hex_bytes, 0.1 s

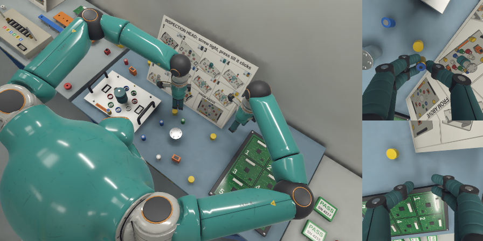R 238 798 363, 0 100 0, 71 0 71, 30, tips 0 -24 145, 12 23 147, -12 23 147. L 11 818 471, 1 100 -1, 15 1 99, 6, tips 0 12 145, 12 -11 147, -12 -11 146. Base. Camera 897, 2 90 43, 100 -2 0

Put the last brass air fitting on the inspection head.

800800800800800800C428008008008008008008008008008E48EC80A80180460DFFF800800800800800800800800800800800800
